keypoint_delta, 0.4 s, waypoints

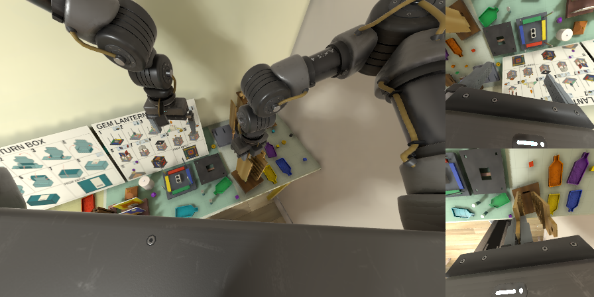R 85 483 270, 0 100 0, 86 0 52, 6. L -161 400 329, 0 100 0, -100 0 5, 110. Base. Camera 710, 0 85 53, 100 0 0

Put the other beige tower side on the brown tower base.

R515503483506500500495500495 L501500500500499500500500500 B500500500
